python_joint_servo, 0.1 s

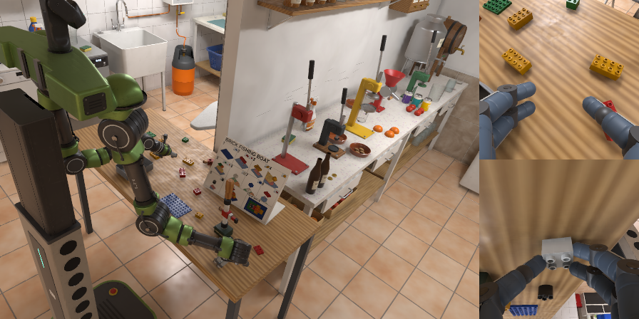R joints 58 7 74 48 -91 119, 354 -449 26, -9 49 -87, -98 -18 0, 25, tips 0 -22 145, 12 21 147, -12 18 146. L joints -9 -4 97 9 -42 110, 594 194 116, 55 41 -73, 53 -84 -7, 51, tips 0 34 145, 12 -33 147, -12 -33 147. Torso joints 816. Base. Camera -440 -1040 1259, 66 48 -58, 64 -75 12
right.servo_j([1.005, 0.122, 1.294, 0.835, -1.582, 2.084])
right.gripper.move(0.025)
right.move_thumb(0.000, -0.022, 0.145)
right.move_index(0.012, 0.021, 0.147)
right.move_middle(-0.012, 0.018, 0.146)
left.servo_j([-0.163, -0.064, 1.698, 0.155, -0.726, 1.924])
left.gripper.move(0.051)
left.move_thumb(0.000, 0.034, 0.145)
left.move_index(0.012, -0.033, 0.147)
left.move_middle(-0.012, -0.033, 0.147)
torso.move(0.816)
base.move(0.000, 0.000, 0.000)

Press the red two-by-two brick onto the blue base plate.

right.servo_j([1.018, 0.120, 1.295, 0.829, -1.592, 2.075])
right.gripper.move(0.010)
right.move_thumb(0.000, -0.015, 0.143)
right.move_index(0.012, 0.014, 0.145)
right.move_middle(-0.012, 0.012, 0.144)
left.servo_j([-0.164, -0.063, 1.698, 0.154, -0.726, 1.924])
left.move_thumb(0.000, 0.035, 0.145)
